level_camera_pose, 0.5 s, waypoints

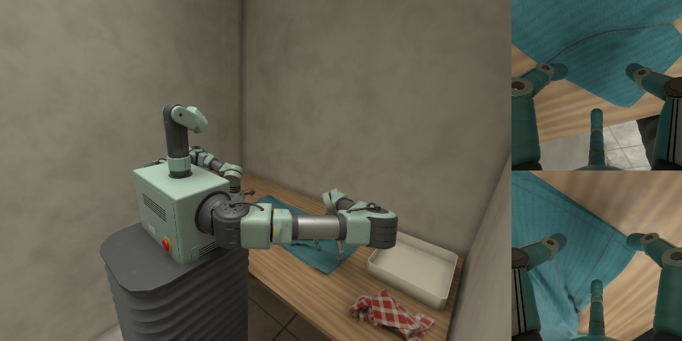R 325 651 807, 10 99 6, -73 12 -67, 79, tips 0 -48 147, 41 24 147, -41 24 147. L -85 644 1052, 5 99 12, 77 4 -64, 77, tips 0 47 147, 40 -23 147, -40 -23 147. Base. Camera 1531, 1 36 93, 100 -2 0
R581663452510599506427512433079t500500500i500500500m500500500 L479661513505599512577504436077t500500500i500500500m500500500 B500500500

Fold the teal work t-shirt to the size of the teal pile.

R574672445500600500415500447085t500497500i502501500m498501500 L470671495500600500591500460085t500504500i504498500m497498500
